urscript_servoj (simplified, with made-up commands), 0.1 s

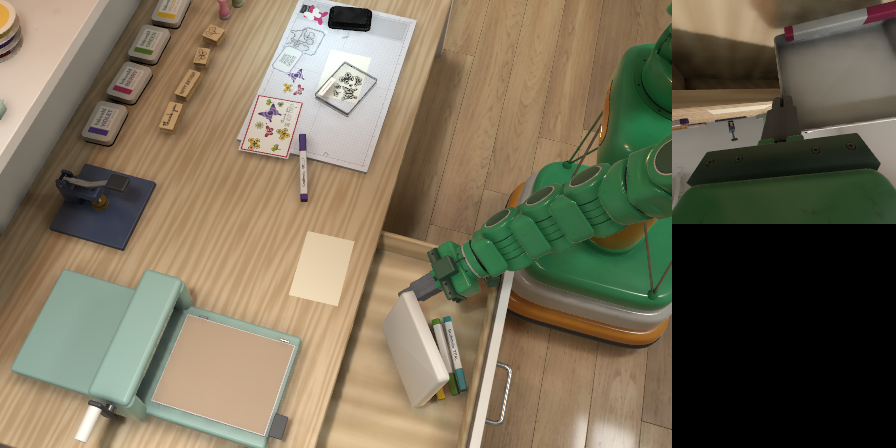R joints -53 15 -27 31 -148 11 -141, 465 561 25, 67 47 -58, -58 82 0, 2. Camera 462 1059 1192, 13 -46 -88, -96 -29 1
servoj([-0.9311, 0.2686, -0.4700, 0.5447, -2.5902, 0.1884, -2.4551])
rq_move(249)

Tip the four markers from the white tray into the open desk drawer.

servoj([-0.9417, 0.2836, -0.4792, 0.5649, -2.5749, 0.2521, -2.4393])
rq_move(255)
